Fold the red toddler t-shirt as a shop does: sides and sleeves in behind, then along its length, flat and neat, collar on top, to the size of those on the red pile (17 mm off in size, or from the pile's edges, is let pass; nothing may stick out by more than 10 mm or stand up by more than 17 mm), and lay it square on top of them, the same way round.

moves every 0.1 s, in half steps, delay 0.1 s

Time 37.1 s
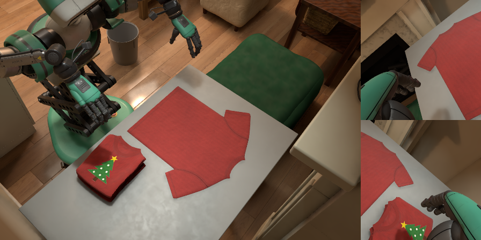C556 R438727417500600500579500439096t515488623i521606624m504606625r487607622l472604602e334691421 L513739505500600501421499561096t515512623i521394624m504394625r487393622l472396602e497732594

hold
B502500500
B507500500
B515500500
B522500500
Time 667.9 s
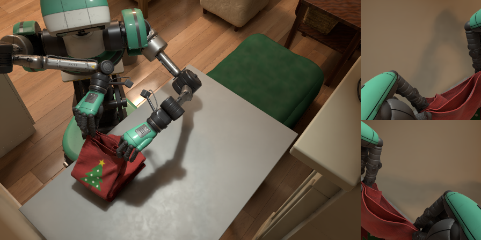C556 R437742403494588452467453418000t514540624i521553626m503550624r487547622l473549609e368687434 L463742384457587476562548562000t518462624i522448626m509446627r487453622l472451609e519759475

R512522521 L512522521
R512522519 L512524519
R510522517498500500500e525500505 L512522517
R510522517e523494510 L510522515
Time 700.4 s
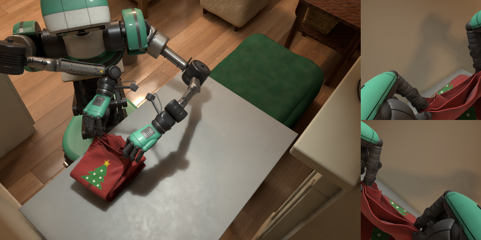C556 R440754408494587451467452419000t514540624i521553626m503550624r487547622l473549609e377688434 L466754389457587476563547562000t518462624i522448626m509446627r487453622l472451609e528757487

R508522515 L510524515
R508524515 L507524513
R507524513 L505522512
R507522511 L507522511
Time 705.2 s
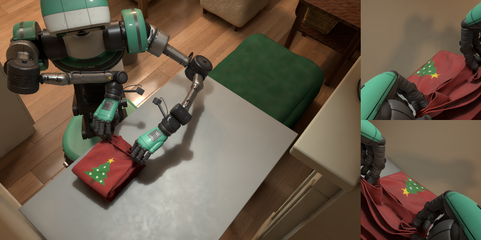C556 R445770417498592461469462413025t515527624i522567626m504568625r487566622l471568610e383702428 L473771398464592483569538562024t515473624i521435626m504433625r487435622l472430610e531759495

R501498506512496499500t500499500i499501499 L504496504507504491500t500501500i500497500m500499500r500495500
R503498506512496497500i500498500 L504496504507504491500i500501500
R501496506512496497500 L502496504507504489500
R500496504512496497500 L502496504505506489500
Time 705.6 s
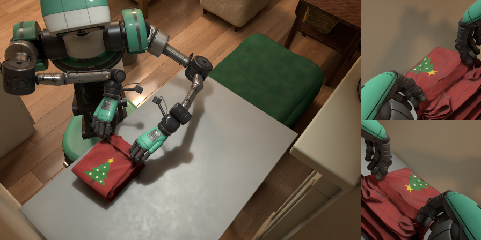C556 R446770419500595468471470409032t515523624i521570625m504570625r488570622l472572609e380702426 L474770399470595489573530562032t515477624i521430625m504430625r488430622l472428609e531757493

R500496504512494497500 L502496502507506491500
R498496502512494497500 L502496500507504491500
R498496500510496497500 L500496500507504491500
R498496500506498497500
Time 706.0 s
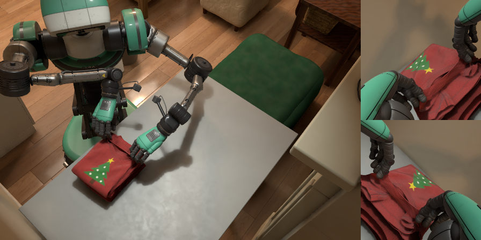C556 R446770420503597476474478406031t515524624i521570625m504570625r488570622l472572609e375703425 L475770399476597494577522560031t515476625i521430625m504430625r487430622l472428609e530755489

hold
hold
L500498500
hold
hold
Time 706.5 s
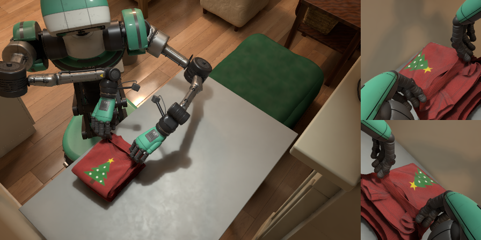C556 R446769420504597478474480406031t515524624i521570625m504570625r488570622l472572609e375703425 L475769399478597496578520560031t515476625i521430625m504430625r487430622l472428609e530755489

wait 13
R500494500t500497500i500503500m500503500r500503500l500503500 L500494500500502498500t500503500i500497500m500498500r500497500l500497500
R500488498502498500500t500492500i500508500m500508500r500509500l500508500 L500490500t500508500i500492500m500492500r500492500l500491500e502488496
R500484498 L498486500502502498500r500492500
R500484498502498500500 L498484500
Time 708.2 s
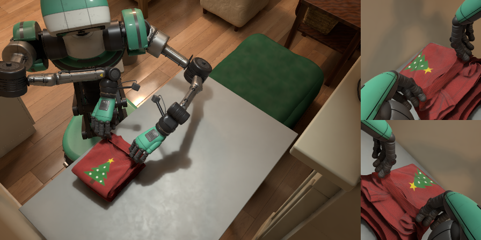C556 R446768419504598479475481405041t515519624i521575625m504575625r488576622l472578609e374702425 L475768399478598496578520559041t515481625i521425625m504425625r487424622l472422610e530753488

R500486498502498500500 L498486498502502498500
R500488496504496500500 L498488498502502498500
R497490494504496498500 L496490496504504496500
R495492490504496498500 L495490492504504496500
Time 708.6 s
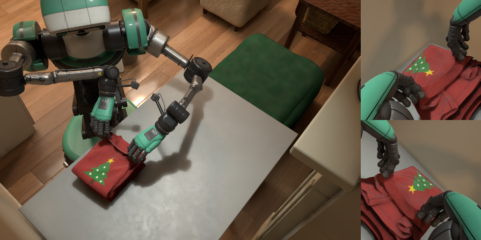C556 R446765419506598481477483404047t515516624i521578625m504578625r488579622l472580609e371702425 L474765399480598498580517558047t515484624i521422625m504422625r487421622l472419609e529752485

R495492488504494498500 L493492489502504496500
R493494487504494498500 L491492489502504496500
R493496487 L489494487
R492496485502496498500e480496500 L489496487504504498500
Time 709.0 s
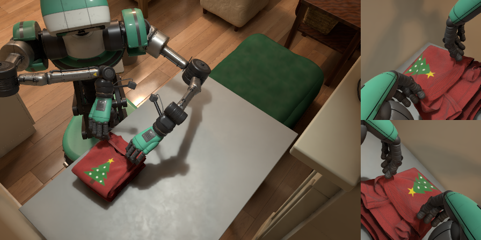C556 R445764417507598484480485403047t515516624i521578625m504578625r488579622l472580609e367702424 L473764397483599500582514556047t515484624i521422625m504422625r487421622l472419609e527751481

R492498485504496498500 L491498487
R491498487 L491498489502502496500
R493500493502498500500 L493498493
hold
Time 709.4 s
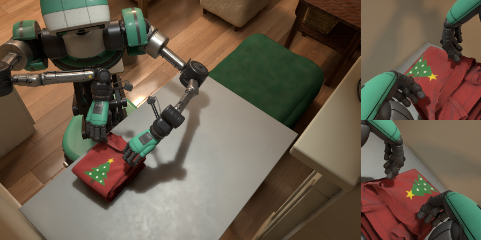C556 R443764414509599486482487403047t515516624i521578625m504578625r488579622l472580609e363702424 L471764395485599502583511555047t515484625i521422625m504422625r487421622l472419609e525750477

hold
L500500502
hold
hold
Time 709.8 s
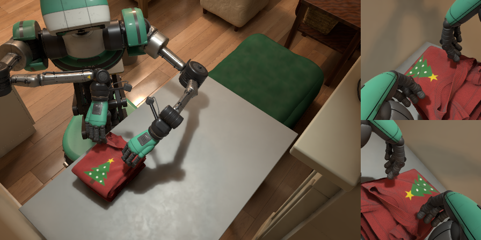C556 R443764414509599486482488402047t515516624i521578625m504578625r488579622l472580609e363702424 L471764394485599502583511555047t515484624i521422625m504422625r487421622l472419609e525750477

hold
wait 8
R500500498500502498500t500496500i500504500m500503500r500503500l500504500 L500500502500498502500t500494500i500505500m500505500r500505500l500504500
R498500496502504496500 L500500504502496504500
R497500494504506496500t500497500 L501500506502496504500i500505500m500505500r500505500l501504500
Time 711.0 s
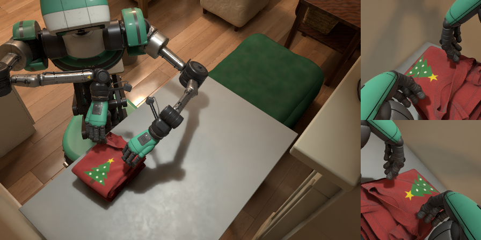C556 R443764413510599486481488403052t515513624i521581625m504580625r488581622l472583609e362702424 L471764395484599503582512556039t515480625i521426625m504425625r487425622l472422609e525750478

R497498494503506494500 L499498506502494504500t501492499i500503500l501503500
R497500494503506494500 L499498508502494504500t500499500i500501500l500501500
R497500494503506494500 L499498508502494504500t500501500l500502500
R497500494503508494500 L499500508503494506500l500501500
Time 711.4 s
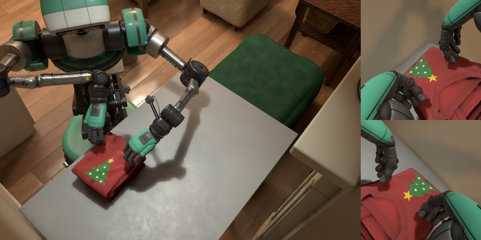C556 R443764412513598488476492403054t515512624i521581625m504581625r488582622l472584609e361703423 L471764396481598504579513559034t515477624i521428625m504428625r487427622l472425609e526751480

R497498494503508492500 L499502508503492506500
R497498494503508492500 L499502508505492506500
R497498494503508492500 L499500506505492506500
R499500494503508492500 L499500506503492506500
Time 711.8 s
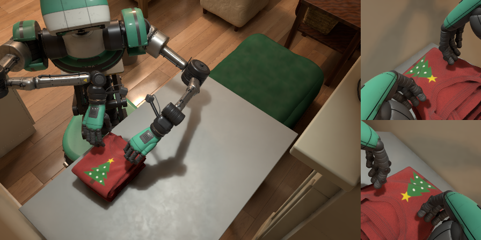C556 R442764411518598489470495405054t515512624i521581625m504581625r488582622l472584609e359704423 L470764398477597505575514564035t515478624i521428625m504428625r487427622l473425609e527752482

R500500496503508492500 L499502506502492504500
R502502498503508492500 L501504506502492504500
R502504500503506494500 L499504506502494504500
R500510498503506494500 L499510506503494506500
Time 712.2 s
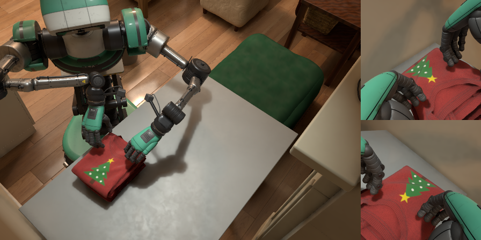C556 R443764410523597491465499406054t515512624i521581625m504581625r488582622l472584609e358706422 L470765399474596505571515568035t515478624i521428625m504428625r487427622l473425609e528752484

R500514498503506494500 L498514504503494506500
R500518500501506494500 L500518504502494504500
R502518500502504496500 L500518502502496504500
R500512500e502500500 L500512502502498502500
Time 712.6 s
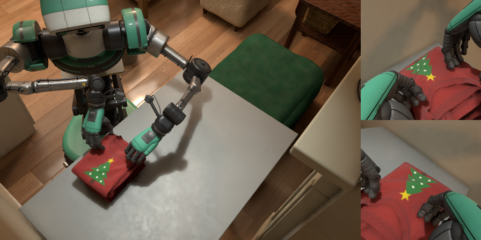C556 R443768410527596491461502408054t515512624i521581625m504581625r488582622l472584609e358708421 L470768400471595506568516571035t515478624i521428625m504428625r487427622l473425609e529754487

R500504500
R500500500500502500500
hold
hold
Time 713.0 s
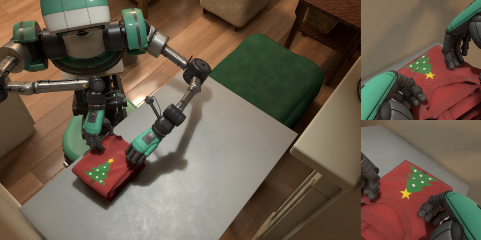C556 R443769410527596491461503408054t515512624i521581625m504581625r488582622l472584609e358707422 L470769400470595506568516572035t515478624i521428625m504428625r487427622l473425609e529754487

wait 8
R500496502502496500500t500498500i500501500m500502500r500502500l501502500 L500498500502502498500t500502500i500498500m500498500r500498500l500498500
R498494502504494500500 L500496500503504494500t500508500i500492500m500492500r500493500l500492500
R498492504504494500500 L500492498505506491500t500511500i500490500m500490500r500490500l500489500
R500494504504494500500 L500492498505506489500i500492500
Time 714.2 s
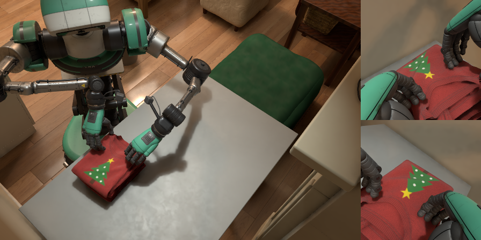C556 R443768410527596494463505407057t515511624i521582625m504583625r488584622l473586609e356708422 L470768399474596509570512570049t515485624i521421625m504421626r487421622l472418610e528753484

R500494504506492501500 L502492496505508489500
R500494504506490501500 L502494498507508489500
R500494504506490499500 L502496496507508489500
R500496504506490499500 L500498496507510487500
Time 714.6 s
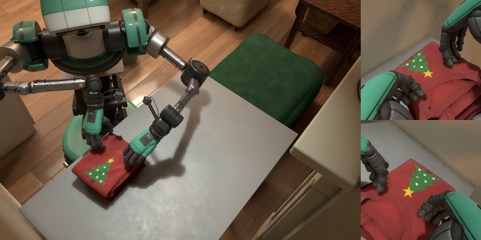C556 R443767411527596500469508405057t515511624i521582625m504583625r488584622l473586609e355708422 L471767399482597514574504567057t515489624i521417625m504417625r487417622l472414609e526751480

R500498504508490501500 L500498496507510487500
R503500506506490501500 L500498496507510487500
R503500506506490501500 L500500496507510487500
R503500506506490501500 L499500494507510487500
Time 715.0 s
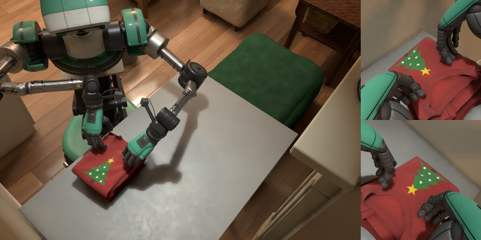C556 R444767412526596507477513404057t515511624i521582625m504583625r488584622l473586609e353709421 L471767398493598521580493560057t515489624i521417625m504417625r487417622l472414609e523748474

R503500506506492501500 L497498494505508489500
R503502506504494502500 L497502494505508491500
R503502506504494502500 L497502494505508491500
R502502504504494502500 L500502496503506492500
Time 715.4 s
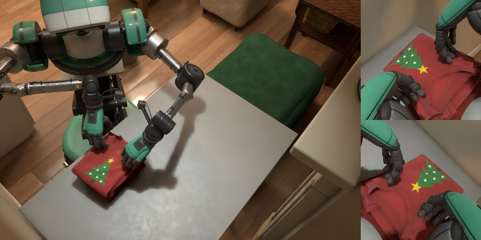C556 R444767414524596511481516403057t515511624i521582625m504583625r488584622l473586609e353710421 L471767397500597524582486556057t515489624i521417625m504417625r487417622l472414609e520746470

hold
R500500502502498500500 L500500500
L500498500500500500500
hold
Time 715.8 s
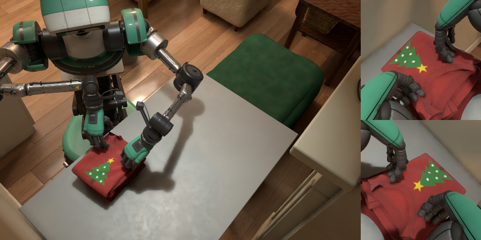C556 R444767414524596513483518403057t515511624i521582625m504583625r488584622l473586609e352710421 L471767397503597525582484555057t515489624i521417625m504417625r487417622l472414609e519746469

hold
R500502500 L500504500
R500508500 L500508500
R500510500 L500510500502500500500
R500510500 L500510500
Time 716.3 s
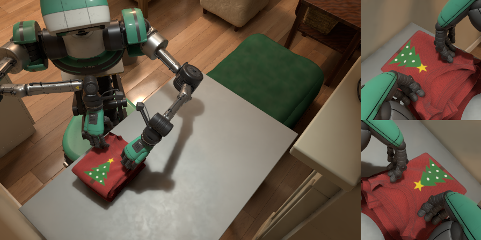C556 R444769414524596513483518403057t515511624i521582625m504583625r488584622l473586609e353711421 L471769397503597525582484554057t515489624i521417625m504417625r487417622l472414609e519746469

hold
hold
hold
hold
hold
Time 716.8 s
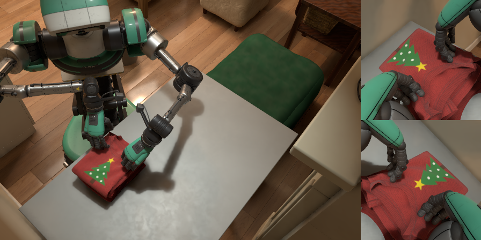C556 R444769414524596513483517403057t515510624i521582625m504583625r487583621l473586609e353711421 L471770397503597526582483554057t515489624i521417625m504417625r487417622l472414609e519746469

Rr500499500
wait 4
Rr499500499
hold
hold
R500500502
R503500506500500502500r500500501 L502500504
R503500508 L503500506
R505500508 L505500506
R505500508r501500500 L505500506
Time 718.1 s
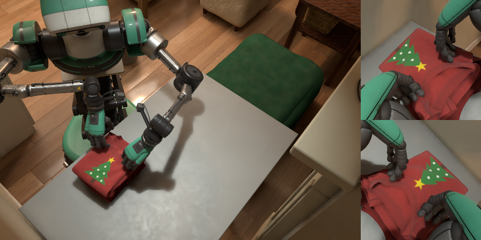C556 R445769415523596513482517403057t515510624i521582625m504583625r487584622l473586609e354711421 L472770397503597526582483554057t515489624i521417625m504417625r487417622l472414609e519747470

R505502508 L505500506500502500500
Rm501500501
hold
Rr500499500
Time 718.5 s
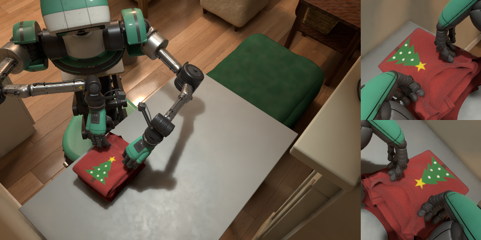C556 R445770416523596513482517403057t515510624i521582625m505583626r488584622l473586609e355711421 L472770398503597525583483554057t515489624i521417625m504417625r487417622l472414609e520747470

hold
hold
Rm500500499
hold
Rm499500499r499499500
Rm499500500
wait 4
Rr500498500
hold
Rr501499500
hold
Rm500500501
hold
hold
hold
R502500504 L502500504
R505498506e506494501 L503500506
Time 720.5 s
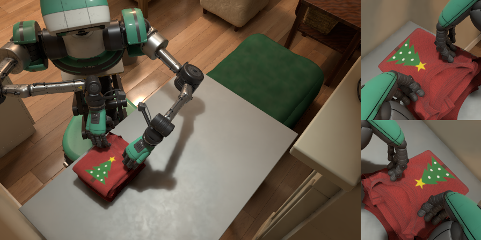C556 R445770416523596513482517403057t515510624i521582625m504583626r488583622l473586609e355711421 L472770398503597526583483554057t515489624i521417625m504417625r487417622l472414609e520747470

R505498508500500498500e506490503 L505500508498498500500
R505500508m501499499r499500500e504494502 L505500508
R505500510e506500499 L505498508e509494507
R505500508 L503500506
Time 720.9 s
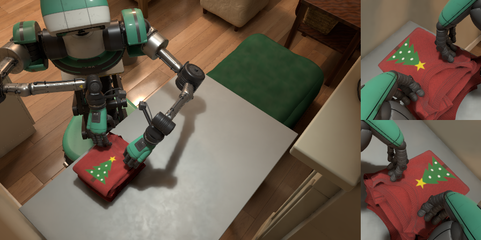C556 R446770417524596513483517403057t515510624i521582625m504583625r487583621l473586609e356710421 L473770399502597525582484555057t515489624i521417625m504417625r487417622l472414609e522747472

hold
Rm500501500
Rm499501500
hold
Rr501500501
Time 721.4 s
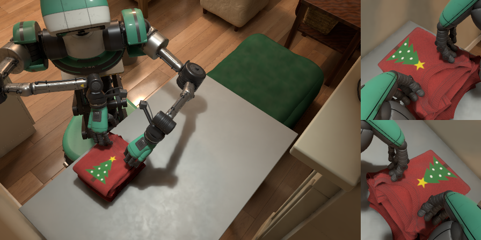C556 R447769418524596513483517403057t515510624i521582625m504583625r488584622l473586609e356709421 L474770400502597525582484555057t515489624i521417625m504417625r487417622l472414609e522747472

hold
L500500502
hold
hold
Rr500500499
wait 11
Rr499500500
hold
Lm500500499
hold
hold
Lm500500501
Rr501500500
hold
R500500502
R500502502 L502500500502500500500
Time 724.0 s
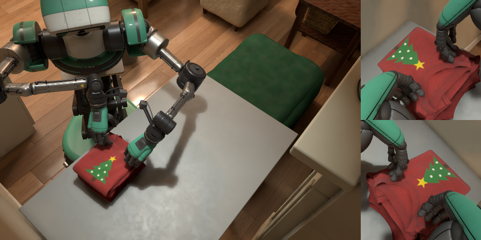C556 R447769418524596513483517403057t515510624i521582625m504583625r488583621l473586609e356709421 L474770400502597525582484555057t515490624i521417625m504417626r487417622l472414609e522747472

R502504502 L502500502
R504502504 L502500504
R505500506r500500501 L505500506
R505500508 L505500506m500500499
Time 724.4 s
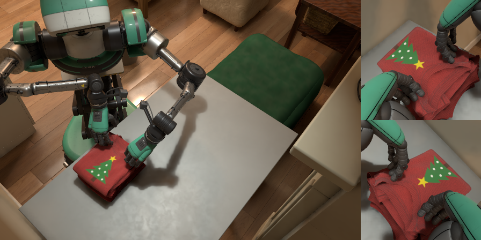C556 R447770418524596513483517403057t515510624i521582625m504583625r488584622l473586609e357710421 L474770400503597526582483554057t515490624i521417625m504417626r487417622l472414609e522747473

R505500508 L505500506
R505500506 L503500506
R503500506m501500501 L503500506
Rr500499499
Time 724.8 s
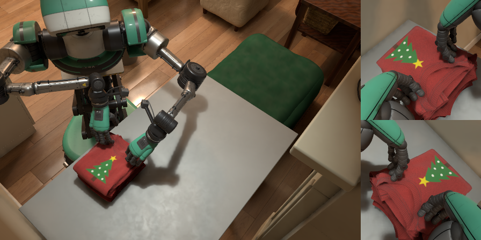C556 R448770419524596513482517403057t515510624i521582625m504583625r488584622l473586609e358709421 L475770401503597526582484554057t515490624i521417625m504417625r487417622l472414609e523747474

hold
Rm500499500r499498499 Lm500501501
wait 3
R500490500 L500488500
R500480500r501500501 L500478500
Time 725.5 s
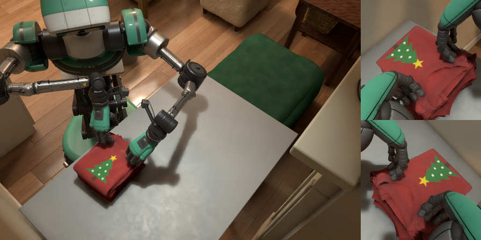C556 R448769419524596513483517403057t515510624i521582625m504583626r487583621l473586609e358709421 L475770401503597526582483554057t515490624i521417625m504417626r487417622l472414609e523747474

R500472500 L500470500
R500472500 L500470502
R500472500r500501500 L500470502
R500472502 L500472502498502502500
